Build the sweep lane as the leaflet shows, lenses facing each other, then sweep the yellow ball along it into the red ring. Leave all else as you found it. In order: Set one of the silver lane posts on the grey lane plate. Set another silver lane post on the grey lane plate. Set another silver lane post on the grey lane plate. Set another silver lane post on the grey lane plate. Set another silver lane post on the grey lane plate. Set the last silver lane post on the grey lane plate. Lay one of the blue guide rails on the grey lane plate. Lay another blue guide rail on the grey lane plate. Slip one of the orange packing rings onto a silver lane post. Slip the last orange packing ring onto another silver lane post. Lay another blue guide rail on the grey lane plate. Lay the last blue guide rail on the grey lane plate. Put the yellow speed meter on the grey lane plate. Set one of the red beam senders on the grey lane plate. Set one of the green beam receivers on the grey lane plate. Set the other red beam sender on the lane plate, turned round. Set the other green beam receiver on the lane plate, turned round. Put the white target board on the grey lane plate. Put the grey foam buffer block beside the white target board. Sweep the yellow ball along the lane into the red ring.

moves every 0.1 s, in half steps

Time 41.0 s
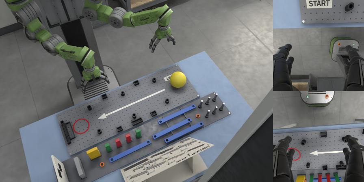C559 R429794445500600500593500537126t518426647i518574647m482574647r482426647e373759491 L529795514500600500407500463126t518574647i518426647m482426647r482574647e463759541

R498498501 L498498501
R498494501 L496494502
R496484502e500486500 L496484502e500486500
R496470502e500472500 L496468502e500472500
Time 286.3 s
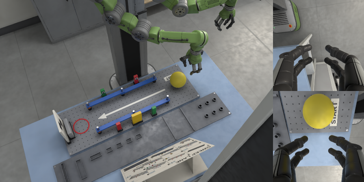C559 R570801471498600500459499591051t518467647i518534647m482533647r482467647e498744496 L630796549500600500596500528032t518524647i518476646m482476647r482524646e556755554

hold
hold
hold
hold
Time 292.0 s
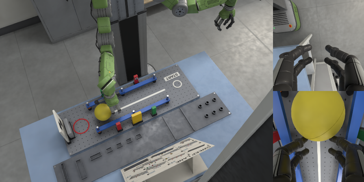C559 R453817419501600501458500591051t518467647i518534647m482533647r482467647e447759495 L630796549500600500596500528032t518524647i518476646m482476647r482524646e556755554

R430500471
R433498473
R437498475
R441498476
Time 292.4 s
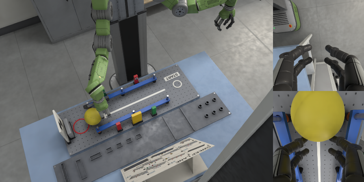C559 R437818411501600501458500591051t518467647i518534647m482533647r482467647e444757489 L630796549500600500596500528032t518524647i518476646m482476647r482524646e556755554

R446498479
R452500481
R456500481
R462498483
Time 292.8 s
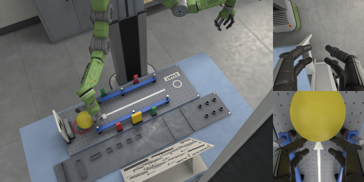C559 R427818407501600501458500591051t518467647i518534647m482533647r482467647e440755483 L630796549500600500596500528032t518524647i518476646m482476647r482524646e556755554

R464498487
R470498489
R474498491
R479498493
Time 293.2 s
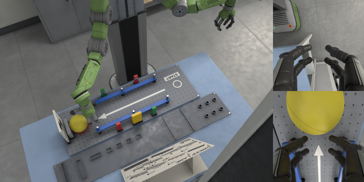C559 R421818404500600501458500591051t518467647i518534647m482533647r482467647e438754479 L630796549500600500596500528032t518524647i518476646m482476647r482524646e556755554

R483498495
hold
hold
R499500502
hold
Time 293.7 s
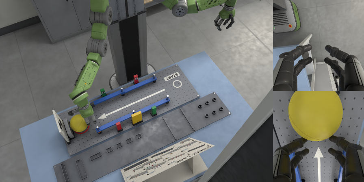C559 R419818403500600501458500591051t518467647i518534647m482533647r482467647e437753478 L630796549500600500596500528032t518524647i518476646m482476647r482524646e556755554

R501494503e502514501 Le503510499
R512474507e506512507
R525450513t500497500i500502500m500502500r500498500
R531424514t500492500i500508500m500508500r500492500
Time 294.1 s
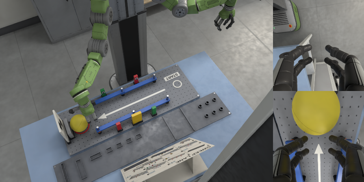C559 R422812404500600500459500591051t518466647i518534647m482534647r482466647e438755480 L630796549500600500596500528032t518524647i518476646m482476647r482524646e557756554

R530412515t500487500i500513500m500513500r500487500
R520408515t500484500i500517500m500517500r500483500
R505416518t500483500i500518500m500518500r500482500
R486436533t500483500i500518500m500518500r500482500
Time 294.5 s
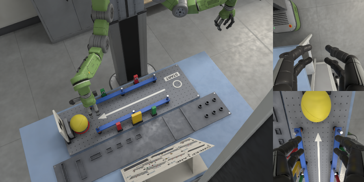C559 R426794408500600499458501591087t518448647i518551647m482551647r482449647e440750482 L630796549500600500596500528032t518524647i518476646m482476647r482524646e557756554

R466456553t500483500i500518500m500518500r500482500
R451474572t500484499i500517499m500517499r500483499
R443482580
R441488585502500501500t500495500
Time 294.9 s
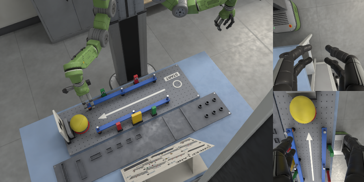C559 R417787421500600499458501591126t518428647i518573647m482572646r482427646e439747492 L630796549500600500596500528032t518524647i518476646m482476647r482524646e557756554

R442490584t500498500
R442490584
R442490584m500500501
R442492582
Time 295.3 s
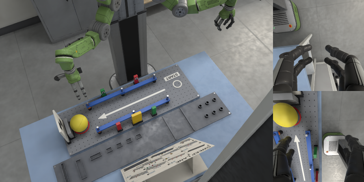C559 R405785439500600499459501591126t518426646i518574646m482574646r482426646e440746504 L630796549500600500596500528032t518524647i518476646m482476647r482524646e557756554

R448492573
R468496547e508482521 Le500502500
R488498519
hold
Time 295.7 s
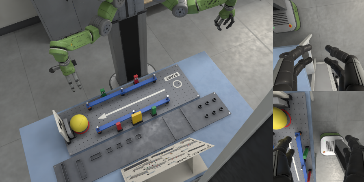C559 R398784449500600500459501591126t518426646i518574646m482574647r482426646e441743508 L630796549500600500596500528032t518524647i518476646m482476647r482524646e557756554

hold
hold
hold
hold
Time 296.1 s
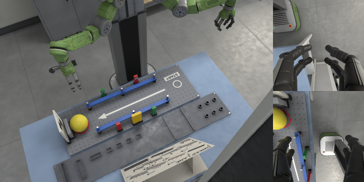C559 R398784448500600500459500591126t518426646i518574646m482574647r482426646e441743508 L630796549500600500596500528032t518524647i518476646m482476647r482524646e557756554

hold
hold
hold
hold
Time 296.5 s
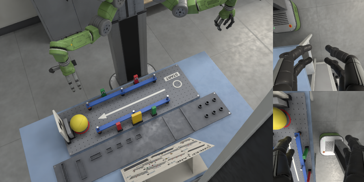C559 R398784449500600500459500591126t518426646i518574646m482574647r482426646e441743508 L630796549500600500596500528032t518524647i518476646m482476647r482524646e557756554

hold
hold
hold
hold
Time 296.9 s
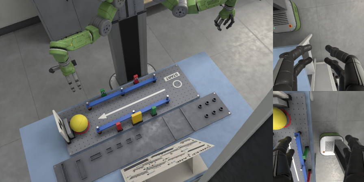C559 R398784449500600500459500591126t518426646i518574646m482574647r482426646e441743508 L630796549500600500596500528032t518524647i518476646m482476647r482524646e557756554

done
